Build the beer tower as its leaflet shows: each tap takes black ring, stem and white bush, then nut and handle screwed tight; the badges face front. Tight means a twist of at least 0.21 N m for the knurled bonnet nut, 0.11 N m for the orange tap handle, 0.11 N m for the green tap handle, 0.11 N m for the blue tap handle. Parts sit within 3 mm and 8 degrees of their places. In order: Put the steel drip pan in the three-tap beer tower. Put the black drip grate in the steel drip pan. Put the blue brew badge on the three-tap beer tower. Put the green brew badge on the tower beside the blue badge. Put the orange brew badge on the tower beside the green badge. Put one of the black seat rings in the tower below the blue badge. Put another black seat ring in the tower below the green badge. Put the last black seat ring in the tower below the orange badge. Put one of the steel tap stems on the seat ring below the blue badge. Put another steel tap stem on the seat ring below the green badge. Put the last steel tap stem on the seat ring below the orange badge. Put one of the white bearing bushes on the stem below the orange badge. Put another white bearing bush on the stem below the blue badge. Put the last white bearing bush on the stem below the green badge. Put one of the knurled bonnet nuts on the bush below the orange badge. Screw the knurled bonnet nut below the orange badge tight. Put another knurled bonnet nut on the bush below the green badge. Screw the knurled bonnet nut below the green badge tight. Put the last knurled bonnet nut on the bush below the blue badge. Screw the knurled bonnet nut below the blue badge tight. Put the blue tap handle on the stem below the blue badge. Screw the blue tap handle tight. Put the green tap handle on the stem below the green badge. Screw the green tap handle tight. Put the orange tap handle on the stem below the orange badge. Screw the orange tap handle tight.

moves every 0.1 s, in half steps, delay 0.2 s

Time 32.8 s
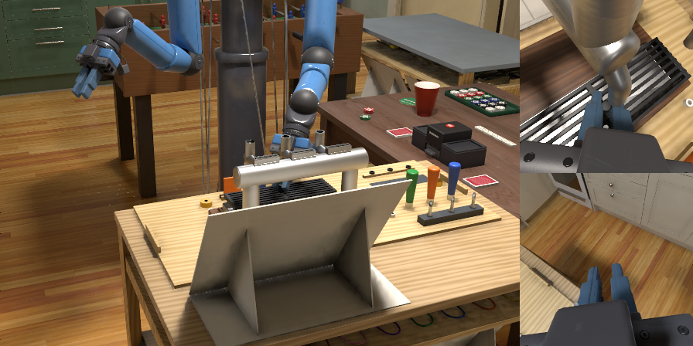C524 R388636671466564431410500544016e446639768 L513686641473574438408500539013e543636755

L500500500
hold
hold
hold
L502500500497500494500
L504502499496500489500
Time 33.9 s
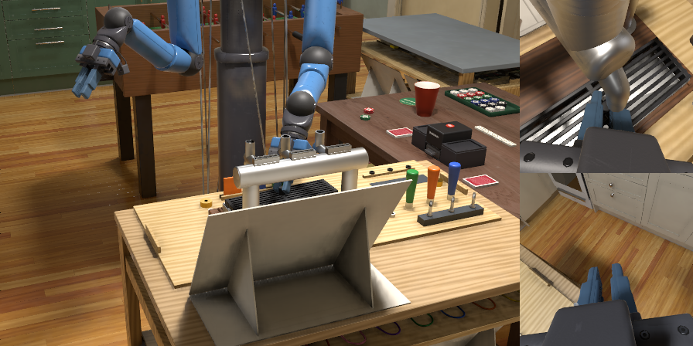C524 R387636671466564431410500544016e446639768 L513688640478574437408506539013e542636756

L496506499
L496506499
L500508500500500502500
L500510502
L500510500
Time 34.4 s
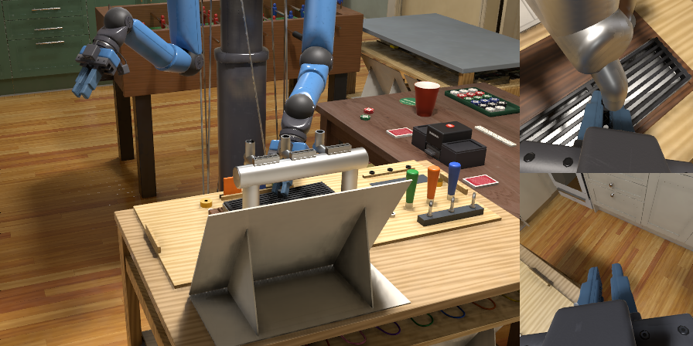C524 R388636671466564431410500544016e446639768 L513689640477574437408506540013e542636755

L500510500500500502500
L502510500503500504500
L502510500503500506500
L502508500503500506500
L502506500503500504500
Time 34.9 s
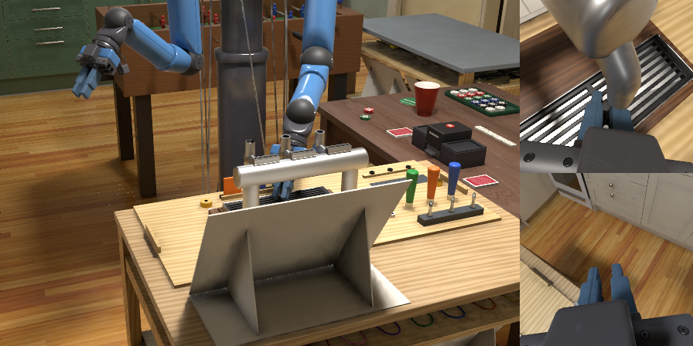C524 R387636671466564431410500544016e446639768 L513693640475574438408502540013e542636754

hold
hold
L500504502500500500511
hold
hold
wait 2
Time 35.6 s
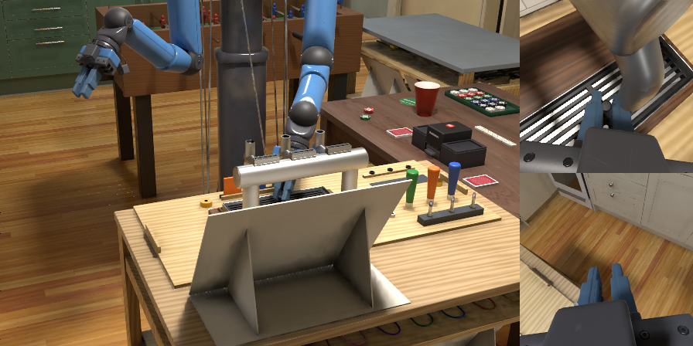C524 R387636671466564431410500544016e446639768 L513693640473574439408500540013e542636754

hold
L503496506
L509480519
L510468525
R500498502 L507478517
